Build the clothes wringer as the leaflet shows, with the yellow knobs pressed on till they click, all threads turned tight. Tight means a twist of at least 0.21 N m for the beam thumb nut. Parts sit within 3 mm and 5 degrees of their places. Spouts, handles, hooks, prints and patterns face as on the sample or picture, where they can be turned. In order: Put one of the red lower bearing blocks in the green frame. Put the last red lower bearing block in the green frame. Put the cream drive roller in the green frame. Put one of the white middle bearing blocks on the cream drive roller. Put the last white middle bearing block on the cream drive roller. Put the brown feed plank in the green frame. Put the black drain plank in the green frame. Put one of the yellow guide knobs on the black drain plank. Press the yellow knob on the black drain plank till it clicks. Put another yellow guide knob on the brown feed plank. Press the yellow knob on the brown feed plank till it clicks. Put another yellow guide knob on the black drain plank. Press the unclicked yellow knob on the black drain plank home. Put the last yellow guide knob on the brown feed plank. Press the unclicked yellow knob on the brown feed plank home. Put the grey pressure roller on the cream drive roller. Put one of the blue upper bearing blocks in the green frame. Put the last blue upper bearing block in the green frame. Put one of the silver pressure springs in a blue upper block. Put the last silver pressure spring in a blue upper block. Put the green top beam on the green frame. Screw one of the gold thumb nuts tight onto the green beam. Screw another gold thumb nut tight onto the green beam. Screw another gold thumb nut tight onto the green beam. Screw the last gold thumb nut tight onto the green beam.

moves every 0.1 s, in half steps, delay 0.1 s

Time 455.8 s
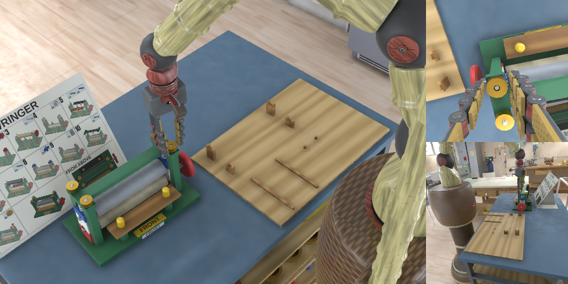C547 R460766506500600500421500439035e526623468

R503496500500380500500
R504498499500380500500
R503498500500380500500
R503498500500380500500
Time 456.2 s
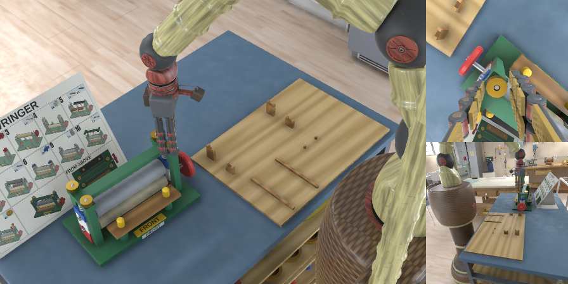C547 R460766506500600500508500400035e525623468

R503496500500380500500
R504496499500382500500
R504498499500382500500
R503498500500380500500
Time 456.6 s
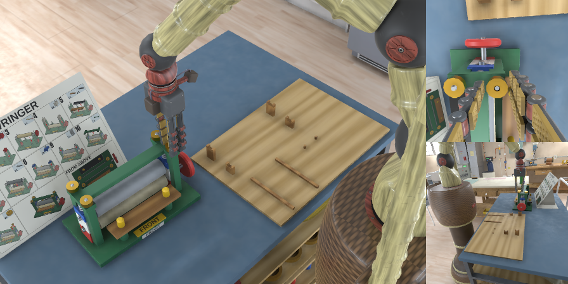C547 R460766506500600500582500442035e525623468

R503498500500380500500
R502498499498380501500
R503498497498380501500
R503496500500380500500
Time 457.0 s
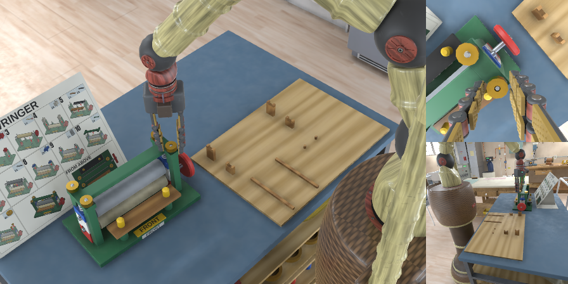C547 R460767506500600500599500516035e525623469

R503496500500388500500
R503496500500430500500
R504498499500474500500
hold
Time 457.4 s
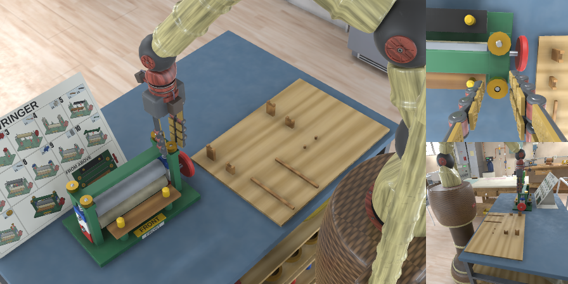C547 R460767506500600500569500572035e525623469

Re501512502
R503496500
hold
R503496500500500500484
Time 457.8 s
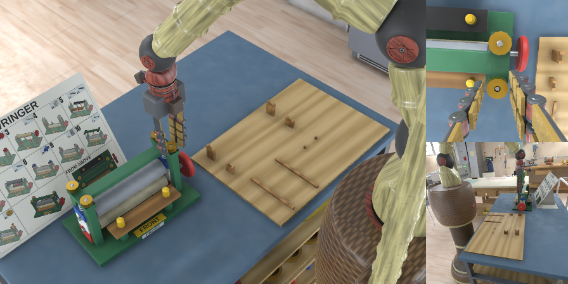C547 R460767506500600500569500572035e525624468

R503496500500502500500
R503496500501504502500
R504496499501512502500
R504496499500526500500
R503496500498562501500
